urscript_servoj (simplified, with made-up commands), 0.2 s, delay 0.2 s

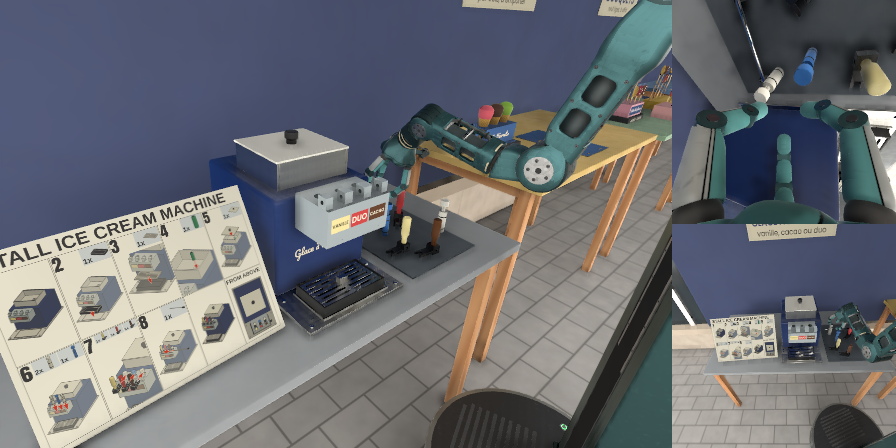R joints 12 10 93 -26 -59 -120, 552 -121 880, 38 7 -92, -48 87 -13, 45, tips 0 -31 152, 27 15 152, -27 16 152. Torso joints 750. Base. Camera 178 843 1312, 40 -78 -47, -87 -48 5
servoj([0.2120, 0.1815, 1.6317, -0.4478, -1.0246, -2.0986])
rq_move(177)
set_thumb([0.000, -0.031, 0.152])
set_index([0.027, 0.015, 0.152])
set_middle([-0.027, 0.016, 0.152])
set_torso([0.750])
set_base([0.000, 0.000, 0.0000])

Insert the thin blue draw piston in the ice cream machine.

servoj([0.2096, 0.1909, 1.6134, -0.4515, -1.0213, -2.0941])
set_thumb([0.000, -0.030, 0.152])
set_middle([-0.027, 0.015, 0.152])
set_base([0.001, 0.000, -0.0043])
